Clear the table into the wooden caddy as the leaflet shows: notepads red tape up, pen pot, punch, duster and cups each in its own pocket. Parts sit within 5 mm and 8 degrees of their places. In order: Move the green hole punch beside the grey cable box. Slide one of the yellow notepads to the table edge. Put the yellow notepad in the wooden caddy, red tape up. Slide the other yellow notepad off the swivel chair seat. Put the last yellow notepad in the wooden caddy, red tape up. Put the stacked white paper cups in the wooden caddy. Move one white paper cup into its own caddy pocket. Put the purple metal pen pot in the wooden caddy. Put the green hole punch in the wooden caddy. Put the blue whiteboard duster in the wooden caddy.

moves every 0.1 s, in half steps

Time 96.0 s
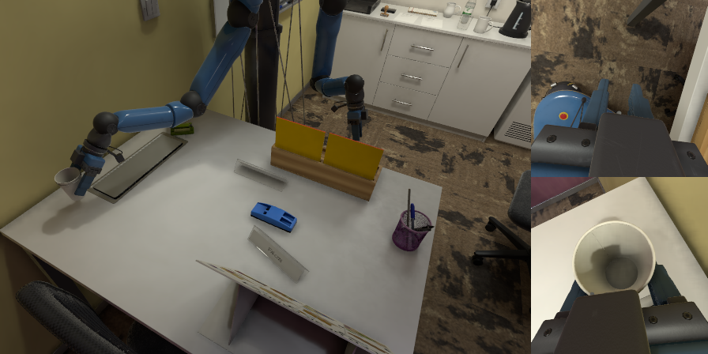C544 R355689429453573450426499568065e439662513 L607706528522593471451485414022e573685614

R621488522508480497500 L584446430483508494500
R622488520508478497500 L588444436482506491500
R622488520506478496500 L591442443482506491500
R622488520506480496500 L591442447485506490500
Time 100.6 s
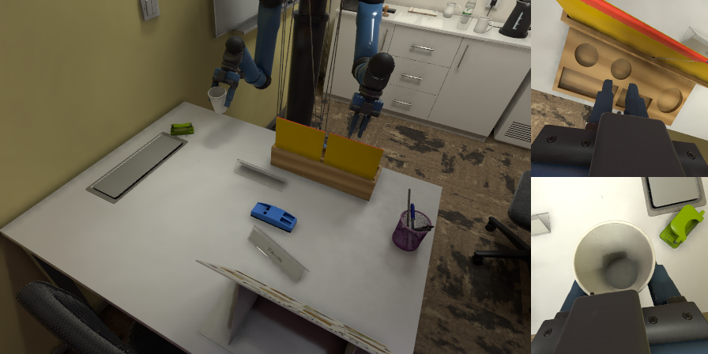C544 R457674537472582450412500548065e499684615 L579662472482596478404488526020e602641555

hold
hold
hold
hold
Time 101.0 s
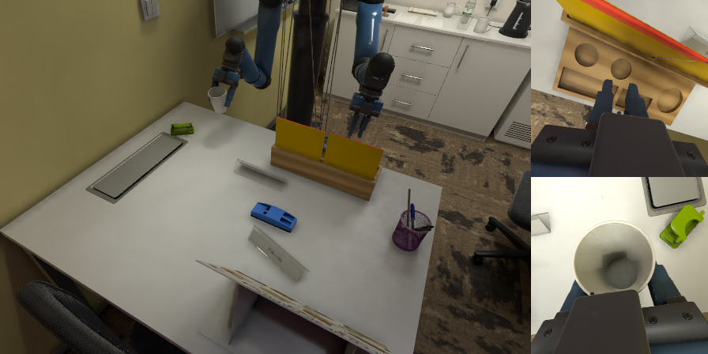C544 R457674537472582449412500548065e499684615 L579662472482596478404488526020e602641555

hold
R514500494500498500500
R537498489500494500500
R566498479498490499500
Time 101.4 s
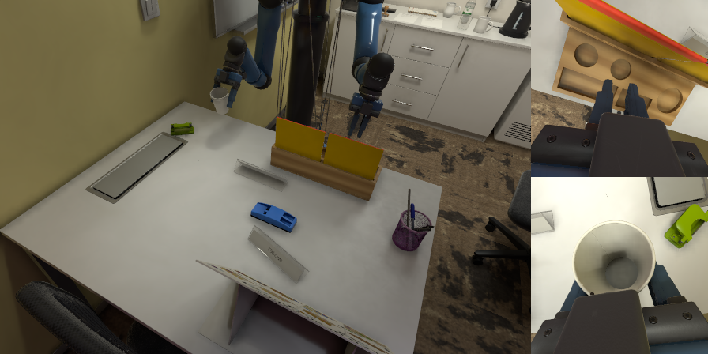C544 R461674535474582449411500546065e500684615 L579662472482596478404488526020e602641555

R591498469496486498500
R608498462496484500500
R614500460497482501500
R616500460498482499500
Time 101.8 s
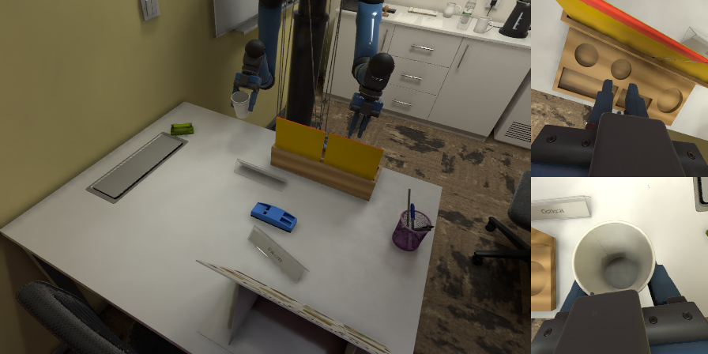C544 R483674527480581444406501535065e505684614 L579662472482596478404488526020e602641555

R616498460496482498500
R616498460494482499500
R616498460494482499500
R618500460496480500500
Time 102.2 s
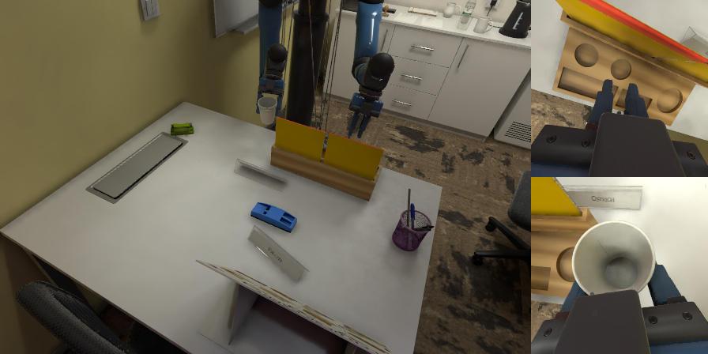C544 R506674519486579440403501524065e510683610 L579662472482596478404488526020e602641555

R618498460496480500500
R616498460496482500500
R616500460494482499500
R616506460494482499500
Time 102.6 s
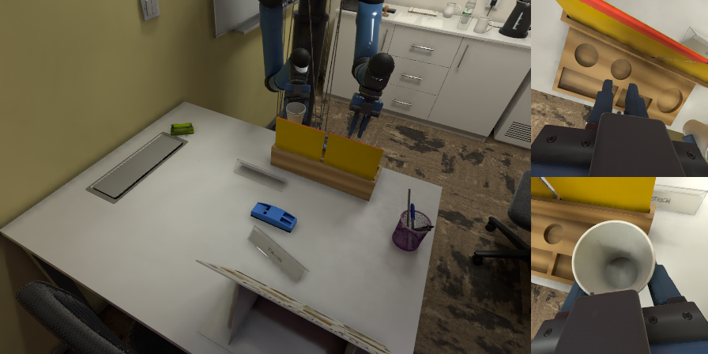C544 R535674509495576436400501509065e517681603 L579662472482596478404488526020e602641555

R614512460494482499500
R608526462494482499500
R603540464493482501500
R597548468493484501500
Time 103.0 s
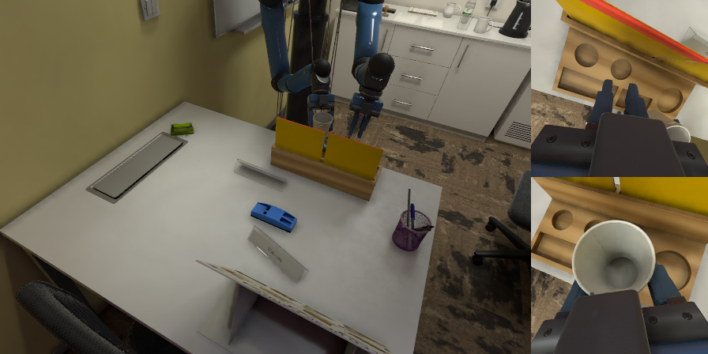C544 R560680500503573432400500495065e524678599 L579662472482596478404488526020e602641555

R586550471494486499500
R563538478496488500500
R536524487497492501500
R514512494498496499500
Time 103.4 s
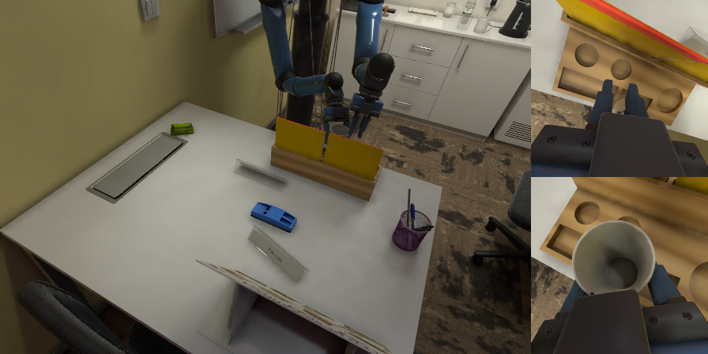C544 R574688495508571430401499487065e528677598 L579662472482596478404488526020e602641555

hold
hold
R500498500
hold
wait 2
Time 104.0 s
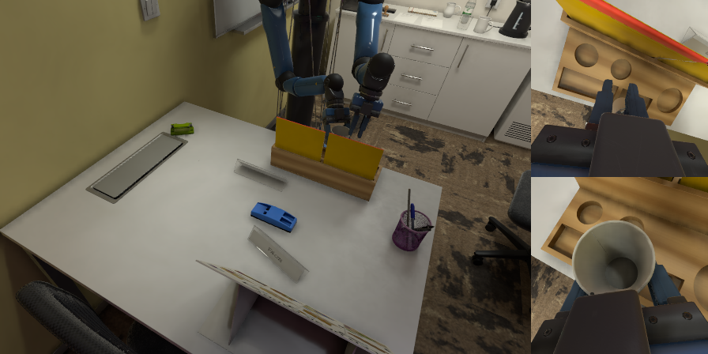C544 R575689495509571430401500487065e528677598 L579662472482596478404488526020e602641555

R501498503
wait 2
R500500500
hold
R498500495 L500500500
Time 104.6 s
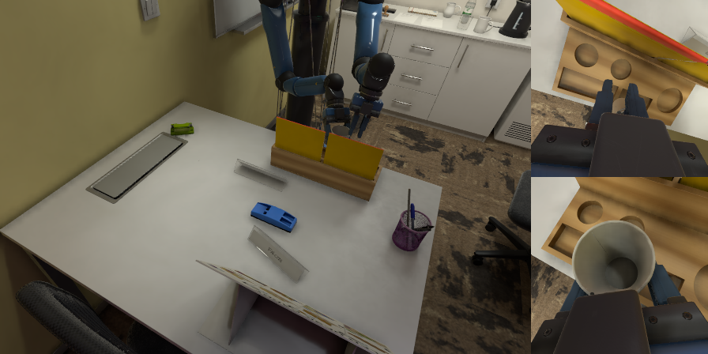C544 R575689495509571430401500487065e528677598 L579662472482596478404488526020e602641555

R497500487 L500502500
R496504471 L500508500
R495506453497500501500 L500514500
R492510436 L500520500
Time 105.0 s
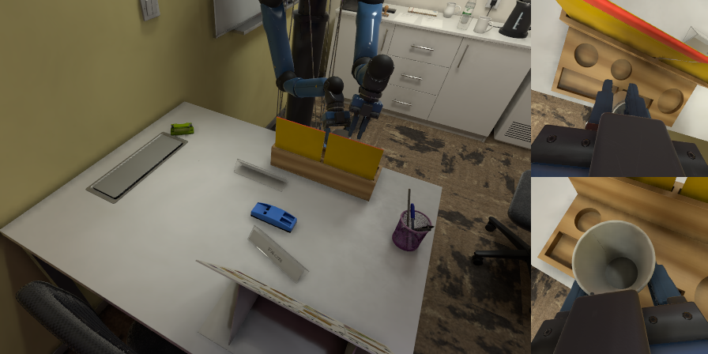C544 R574689489509570430401499487065e529675594 L579663472482596478404488526020e602641556

R489510423 L500524500
R487512427497500501500 L502528501
R491516446 L502530501
R495520469 L500528500
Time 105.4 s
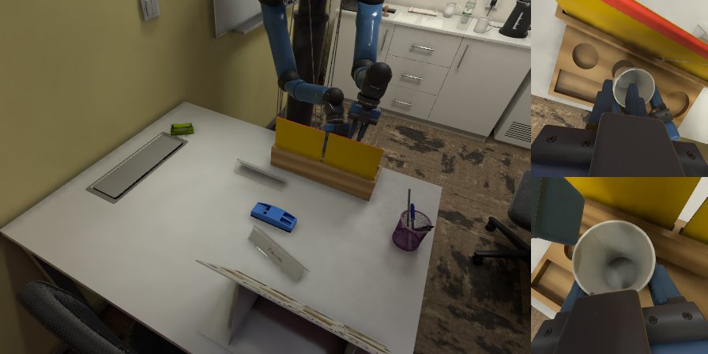C544 R572693473509570429401499487065e531670585 L580670472482596478404488526020e602644557

R499522488 L500526500500498500500
R500524500 L499524502
R499522502 L499520502
R500516500 L500514500
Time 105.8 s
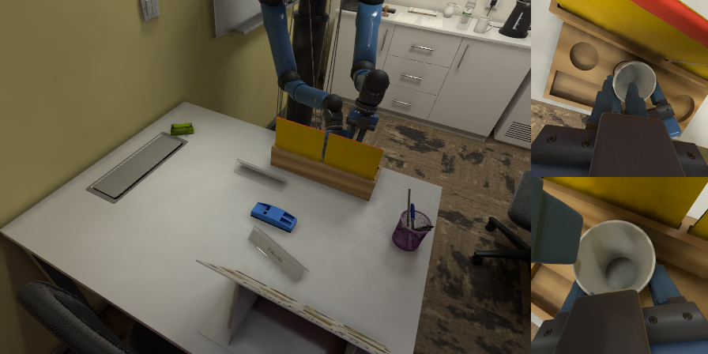C544 R571698472509570429401499487065e531670584 L579675472482596478404488525020e603646558

R500508500 L502510501
R501504503
L500500500
R500500500
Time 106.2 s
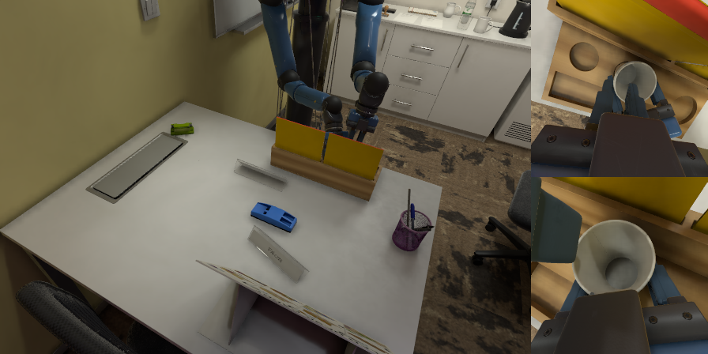C544 R571699472509569429401499487064e530670585 L580677472482596478404488526020e603647559

hold
hold
L500506500
L498514499
L499526497
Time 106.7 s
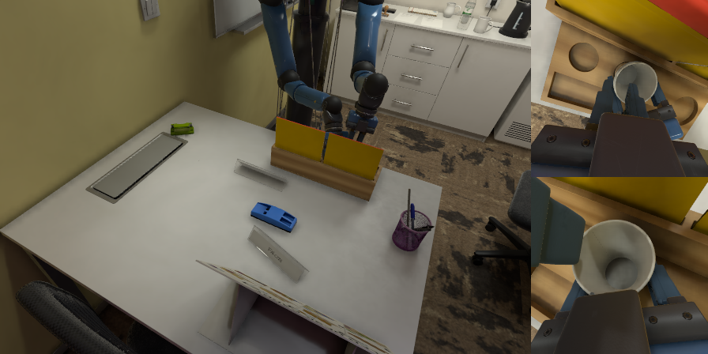C544 R571699472509569429401499487064e530670584 L580678472482596478404488525020e603647559

L499532497
L499530497
L499524497
L500516500
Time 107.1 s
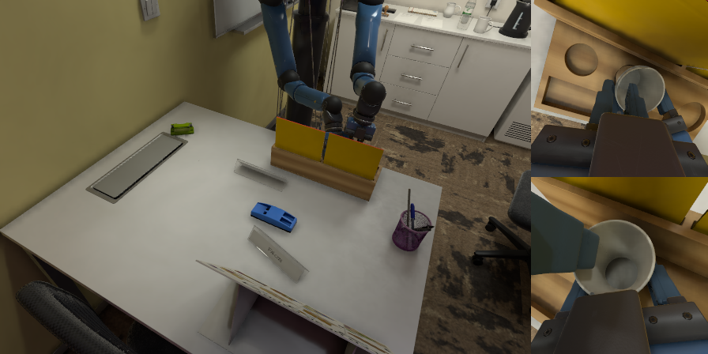C544 R571699472509569429401499487064e530670584 L579684471482596479404488526020e603648560

L500508500
L500502500
L500500500
hold
hold
L500498500500500500480
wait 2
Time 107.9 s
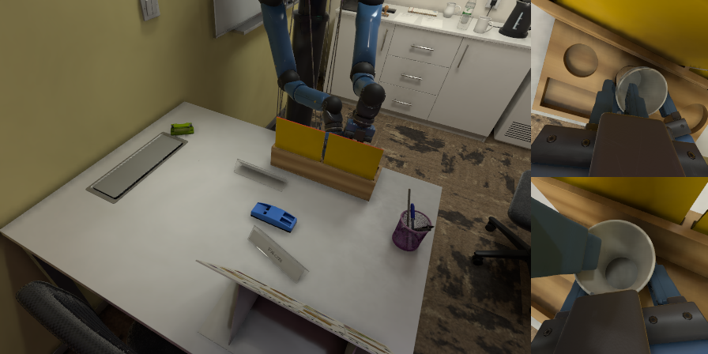C544 R571699472509569429401499487064e530670584 L579686471482596478404488526020e603648560

hold
hold
hold
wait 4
L500496500
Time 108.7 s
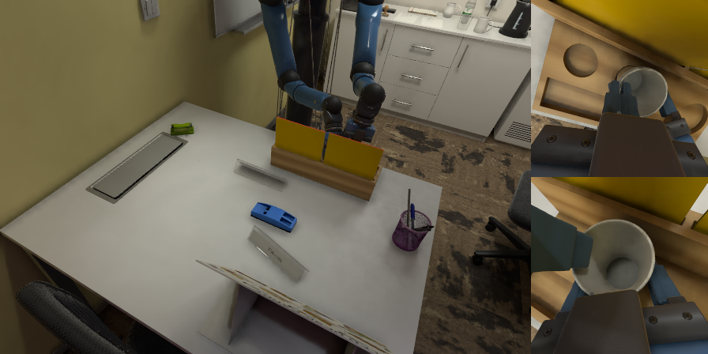C544 R571700472509569429401499486064e530670584 L579686471482596478404488526003e603648560

L500490500
L500480500
L499476502
R500498500500500500497 L499480502
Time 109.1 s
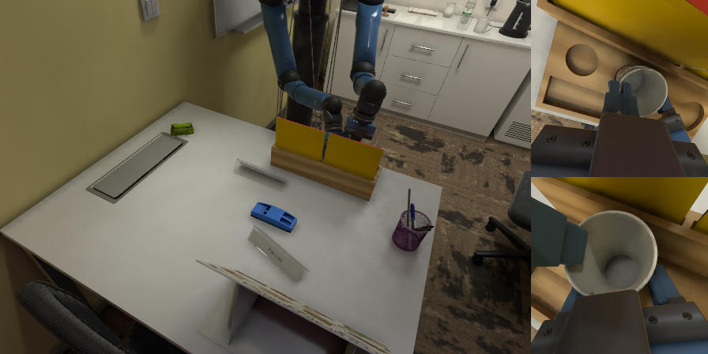C544 R571700472509569429401499487064e530670584 L579682471482596478404488525003e603647559

R500498500500500500496 L500486500
R500498500500500500509
hold
R502500501500500500497
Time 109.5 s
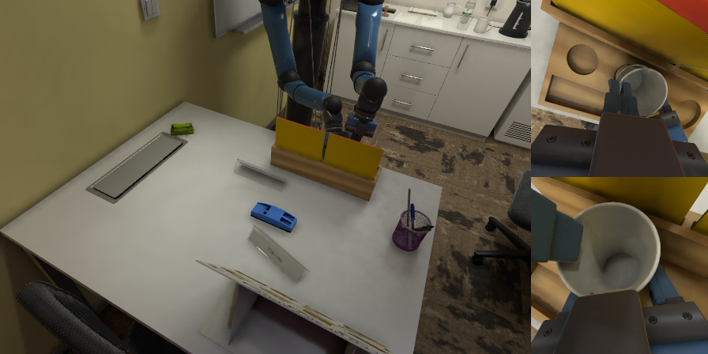C544 R571699472509570429401499487062e530670584 L579681471482596478404488526003e603647559

hold
hold
L499498502
L499498502
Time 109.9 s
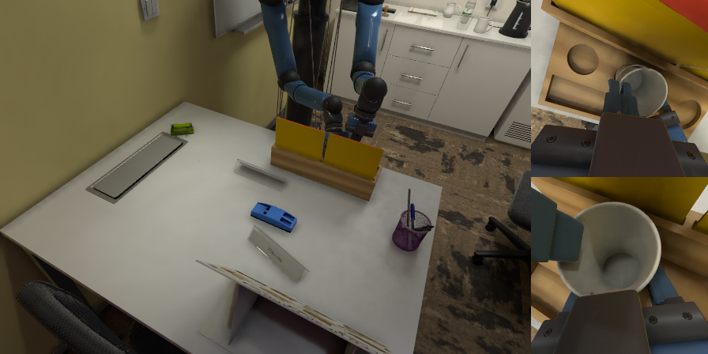C544 R572700472509570429401499487061e530670584 L579681471482596478404488525003e603647559

hold
L500500500499500502500
hold
hold
R500498500500500500512
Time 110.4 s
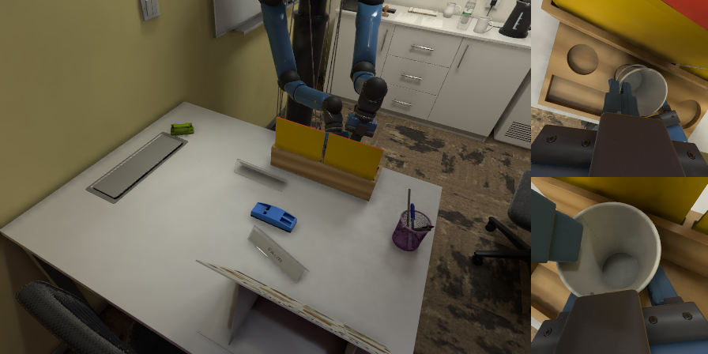C544 R571700472509570429401499487060e530670584 L579681471482596478404488526003e603647559

hold
hold
hold
R499500502
hold
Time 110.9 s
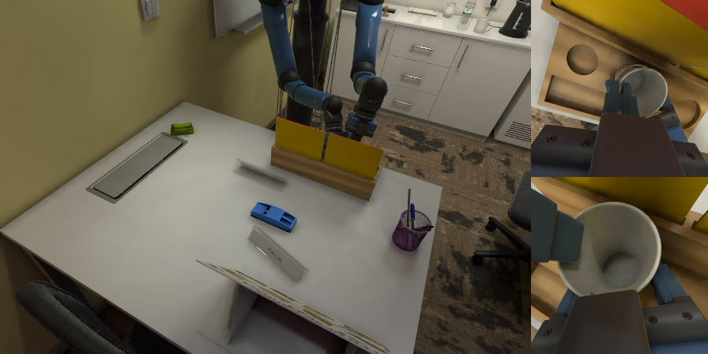C544 R571699472509570429401499487072e530670584 L579681471482596478404488526003e603647559

hold
hold
R499494511 L500490500
R496486525 L500478500
R494476548 L499462502
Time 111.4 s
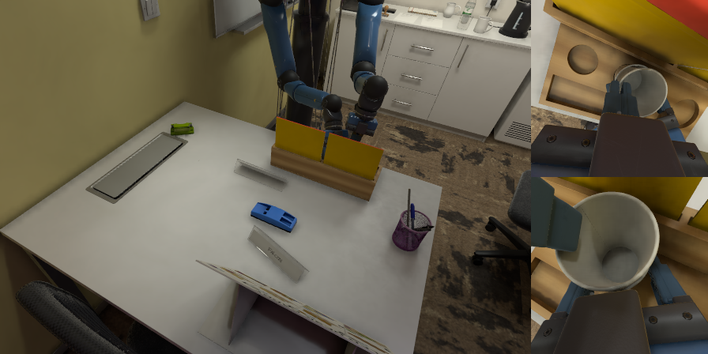C544 R571698475509570429401499487072e530671586 L579679471482596478404488525003e603646559

R490470569503500499500 L499448502
R483466588511504496500 L499442502
R474468597521508495500 L504440502
R446478585529512492500 L519434503501498498500
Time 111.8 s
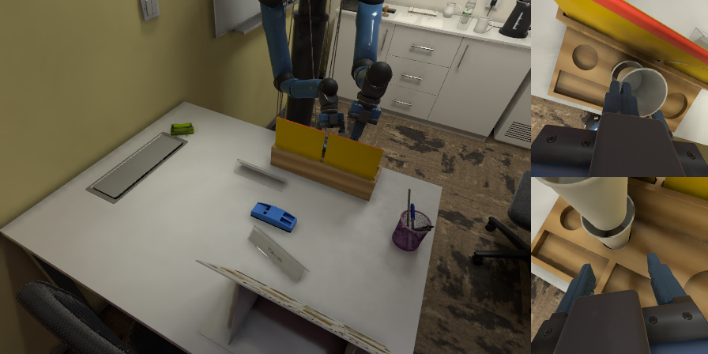C544 R568692490509573432401502488072e526677596 L579668471482596478404488526003e602642556

R420490567531512491500 L540436504501494498500
R405508556530512493500 L566474511500488500500
R403526552530514493500 L583522517502486501500
R410546551532516494500 L578564519502488501500
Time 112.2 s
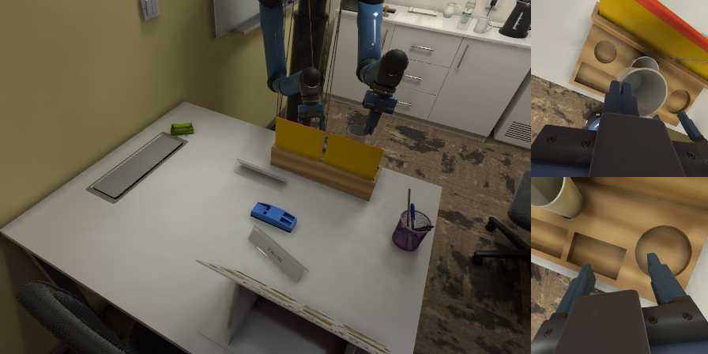C544 R548692507509587452401511501072e518680601 L593661473484596477402488518003e609644556

R424558549529514496500 L559586516500490500500
R445548538521510497500 L537574512501494498500
R465532525514506498500 L520548505501496498500
R482516513 L510522503
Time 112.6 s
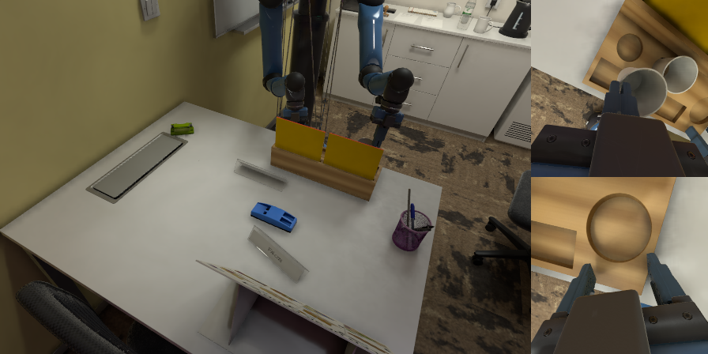C544 R536701515508593465401513510072e514682605 L603676475485596477402488513003e613652562

hold
R498500499
hold
L498500499
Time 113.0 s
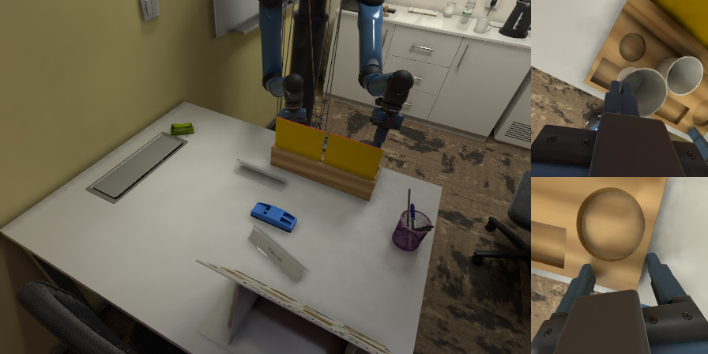C544 R535703516508594467401512511072e513682606 L603677476486596477401488512003e613653563

L497502492
L495504479
L492510458498500499500
L491516442
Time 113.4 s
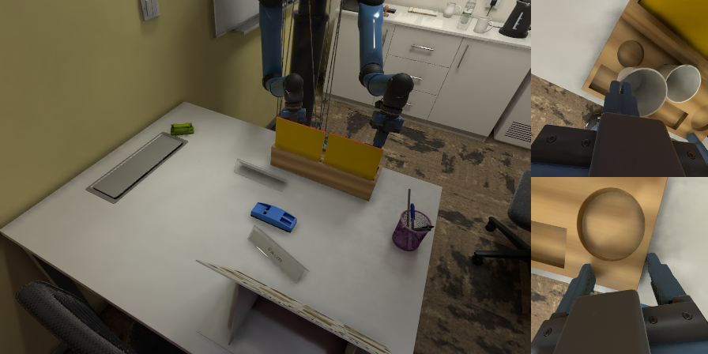C544 R535703516508594466401512510072e513682606 L602678470486596476401489512003e613649560

L491518442498500499500
L492522454
L495524475498500499500
L499524493
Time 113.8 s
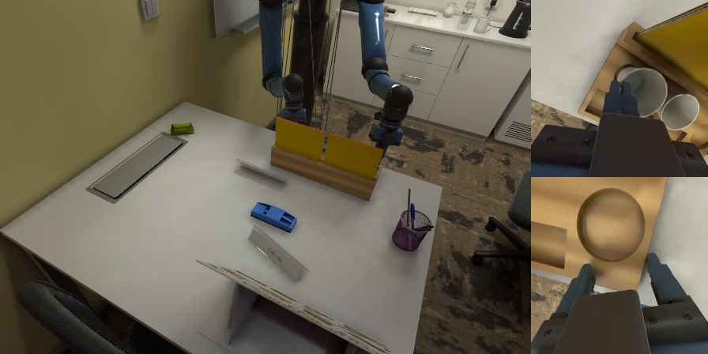C544 R535703515508594467401512511072e513682606 L600683460487596476401489513003e612640553

L502522501
L502520501
L500514500
L500508500
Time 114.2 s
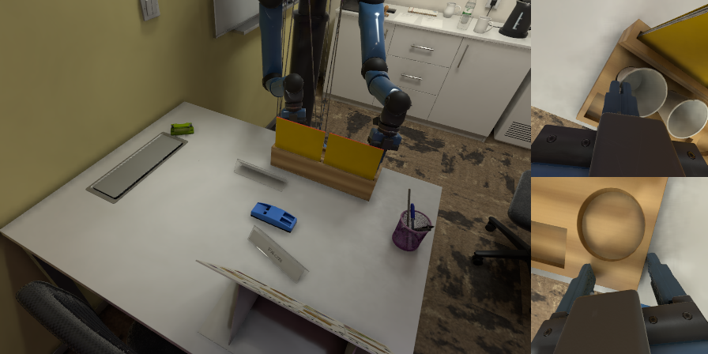C544 R535703516508594467401512510072e513682606 L600688460487596476401489513003e612641554

hold
L500500500
hold
hold
L500500500500500500513
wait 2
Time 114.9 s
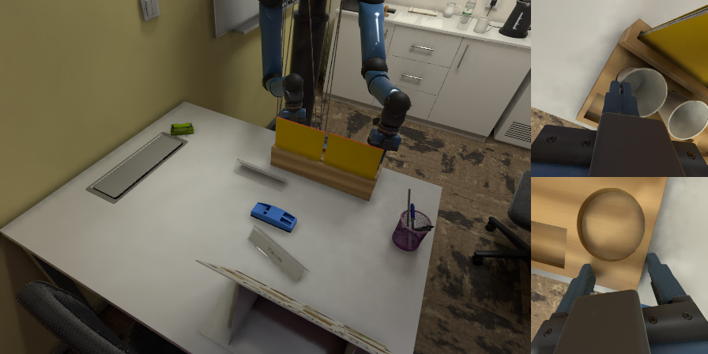C544 R535703516508594466401512510072e513682606 L600688460487596476401489513003e612641554

hold
hold
hold
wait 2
L501484503
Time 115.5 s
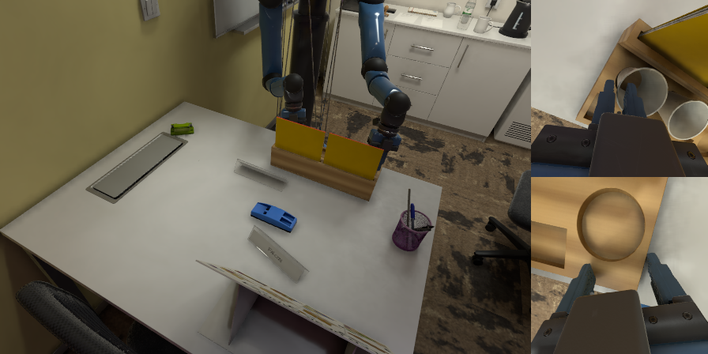C544 R535703516508594466401512510072e513682606 L600688460487596476401489513016e612641554

L504464506
L506444510
L505432512
L504440511
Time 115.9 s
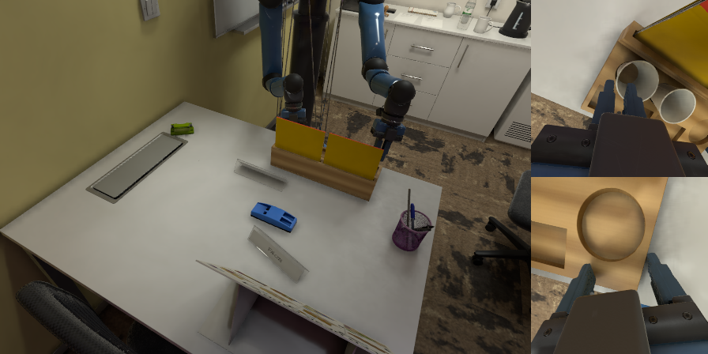C544 R535703516508594467401512510072e513682606 L601677462487596475401489513016e612641554

L503458508
L503478504
hold
hold
